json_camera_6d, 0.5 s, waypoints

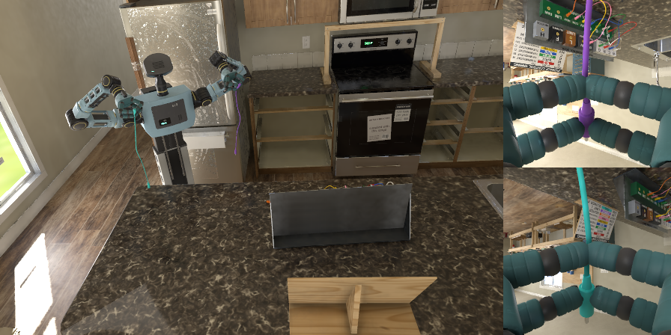R -538 -238 1679, 61 77 -21, 73 -42 54, 0, tips 19 -4 108, 19 6 108, -19 9 107, -19 -10 107. L -64 -407 1872, 55 80 -26, 79 -38 49, 0, tips 19 4 107, 19 -5 107, -19 -9 108, -19 9 107. Base. Camera 1146, -8 -84 -54
{"right": {"position": [-0.538, -0.238, 1.679], "rotation": [-0.326, 0.483, 0.813, 0.726, -0.423, 0.542], "gripper": 0.000, "thumb": [0.019, -0.004, 0.108], "index": [0.019, 0.006, 0.108], "middle": [-0.019, 0.009, 0.107], "ring": [-0.019, -0.010, 0.107]}, "left": {"position": [-0.064, -0.407, 1.872], "rotation": [-0.288, 0.470, 0.834, 0.786, -0.382, 0.486], "gripper": 0.000, "thumb": [0.019, 0.004, 0.107], "index": [0.019, -0.005, 0.107], "middle": [-0.019, -0.009, 0.108], "ring": [-0.019, 0.009, 0.107]}, "base": [0.000, 0.000, 0.000]}

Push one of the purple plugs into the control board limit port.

{"right": {"position": [-0.540, -0.238, 1.679], "rotation": [-0.325, 0.483, 0.813, 0.726, -0.423, 0.542], "gripper": 0.000, "thumb": [0.019, 0.008, 0.097], "index": [0.019, -0.013, 0.089], "middle": [-0.019, -0.008, 0.091], "ring": [-0.019, 0.007, 0.091]}, "left": {"position": [-0.066, -0.407, 1.872], "rotation": [-0.287, 0.470, 0.835, 0.786, -0.382, 0.486], "gripper": 0.000, "thumb": [0.019, -0.009, 0.096], "index": [0.019, 0.012, 0.090], "middle": [-0.019, 0.009, 0.090], "ring": [-0.019, -0.008, 0.091]}, "base": [0.001, 0.003, -0.005]}
